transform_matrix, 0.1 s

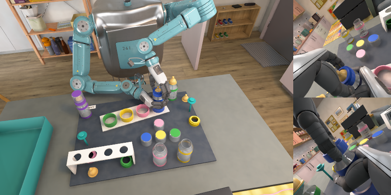R 488 85 69, 19 97 -16, 98 -19 0, 3, tips 17 28 121, 22 51 120, 5 43 121. L 479 46 134, 0 0 -100, -91 -42 0, 61, tips 15 -9 124, 21 -84 126, 4 -85 125. Base. Camera 1061 -136 734, -68 14 -72, 25 97 -5
right matrix: 0.030 0.981 0.191 0.488 0.153 -0.193 0.969 0.085 0.988 0.000 -0.156 0.069; gripper: 0.003; thumb: 0.017 0.028 0.121; index: 0.022 0.051 0.120; middle: 0.005 0.043 0.121
left matrix: 0.419 -0.908 0.002 0.479 -0.908 -0.419 0.003 0.046 -0.002 -0.003 -1.000 0.134; gripper: 0.061; thumb: 0.015 -0.009 0.124; index: 0.021 -0.084 0.126; middle: 0.004 -0.085 0.125
base: 0.000 0.000 0.000

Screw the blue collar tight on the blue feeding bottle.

right matrix: 0.030 0.981 0.190 0.488 0.154 -0.193 0.969 0.085 0.988 0.000 -0.157 0.069; gripper: 0.000; thumb: 0.021 0.062 0.108; index: 0.020 0.037 0.114; middle: 0.006 0.037 0.118
left matrix: 0.417 -0.909 0.001 0.478 -0.909 -0.417 0.003 0.046 -0.003 -0.003 -1.000 0.134; gripper: 0.051; thumb: 0.015 -0.014 0.124; index: 0.021 -0.080 0.126; middle: 0.004 -0.080 0.125
